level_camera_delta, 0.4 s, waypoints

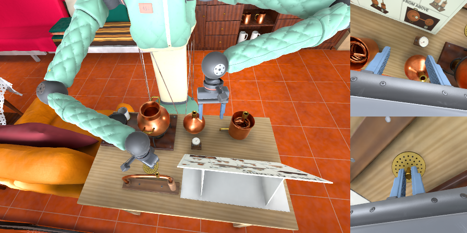R -176 733 266, 0 100 0, -84 0 55, 13. L 102 560 398, -1 95 -31, -100 0 3, 72. Camera 762, -7 81 58, 100 8 0

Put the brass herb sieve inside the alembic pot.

R500463500500492500494 L487499523501513500480
